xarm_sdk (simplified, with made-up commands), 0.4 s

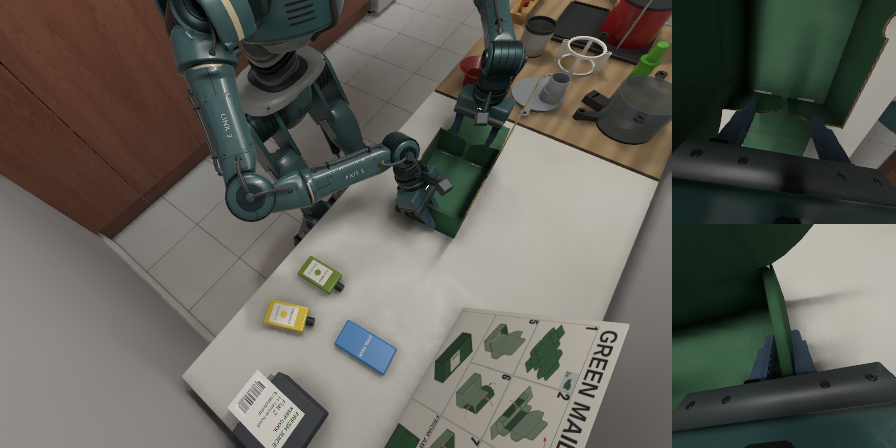R 503 -112 27, 50 4 -86, 7 -100 -1, 20. L 474 108 86, 0 0 -100, -100 -3 0, 71. Base. Camera 600 -525 710, -35 35 -87, 79 61 -8
right.set_servo_cartesian([502.6, -111.6, 26.9, -179.4, -30.2, 3.7])
right.set_gripper_position(156)
left.set_servo_cartesian([473.8, 107.7, 86.4, 179.9, -0.1, -88.4])
left.set_gripper_position(552)
base.move(0.0, 0.0, 0.0)

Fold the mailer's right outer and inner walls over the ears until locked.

right.set_servo_cartesian([502.8, -114.5, 24.3, -179.6, -25.4, 3.8])
right.set_gripper_position(79)
left.set_servo_cartesian([474.4, 108.4, 80.1, 179.5, 0.1, -88.5])
